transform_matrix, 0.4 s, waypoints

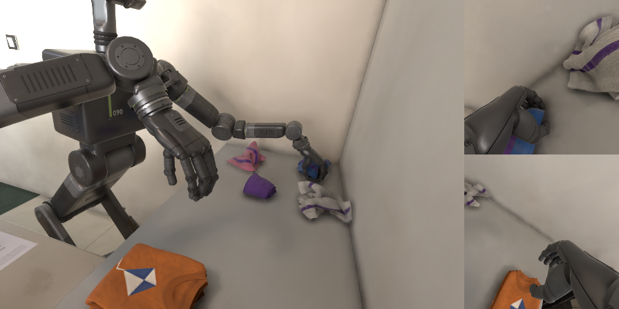R 479 -229 1063, -1 0 -100, 100 8 -1, 50, tips 15 14 124, 21 79 125, 4 79 125, -12 79 122, -28 81 110. L 631 460 813, 4 1 -100, -98 -20 -4, 28, tips 16 -31 122, 21 -73 125, 4 -76 124, -13 -77 121, -28 -79 109. Base. Camera 715 -563 1304, -38 83 -40, 89 45 9
right matrix: -0.081 0.997 -0.006 0.479 0.997 0.081 0.001 -0.229 0.001 -0.006 -1.000 1.063; gripper: 0.050; thumb: 0.015 0.014 0.124; index: 0.021 0.079 0.125; middle: 0.004 0.079 0.125; ring: -0.012 0.079 0.122; little: -0.028 0.081 0.110
left matrix: 0.204 -0.978 0.038 0.631 -0.979 -0.204 0.006 0.460 0.002 -0.038 -0.999 0.813; gripper: 0.028; thumb: 0.016 -0.031 0.122; index: 0.021 -0.073 0.125; middle: 0.004 -0.076 0.124; ring: -0.013 -0.077 0.121; little: -0.028 -0.079 0.109
base: 0.000 0.000 0.000

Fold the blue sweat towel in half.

right matrix: -0.081 0.997 -0.005 0.478 0.997 0.081 0.001 -0.230 0.001 -0.005 -1.000 1.063; thumb: 0.015 0.014 0.125; little: -0.028 0.082 0.110
left matrix: 0.204 -0.978 0.038 0.629 -0.979 -0.204 0.007 0.461 0.001 -0.039 -0.999 0.813; gripper: 0.055; thumb: 0.015 -0.009 0.125; index: 0.021 -0.081 0.126; middle: 0.004 -0.079 0.125; ring: -0.013 -0.080 0.121; little: -0.028 -0.082 0.109
